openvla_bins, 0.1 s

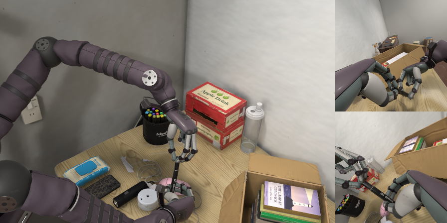R 18 242 1089, -23 -24 94, 96 10 26, 7, tips 16 31 140, 23 53 140, 6 53 140, -9 37 58, -23 36 52. L 31 145 1073, -11 97 21, -85 -20 49, 4, tips 14 -32 140, 23 -47 140, 6 -54 140, -9 -36 58, -23 -35 52. Camera 1016, 1 -81 -58

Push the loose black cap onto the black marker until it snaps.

128 128 128 128 128 128 0 128 128 128 128 128 128 128 128 128 128 128 128 128 128 128 127 131 128 128 128 128 0 128 126 127 128 129 127 128 130 127 128 128 128 128 128 128
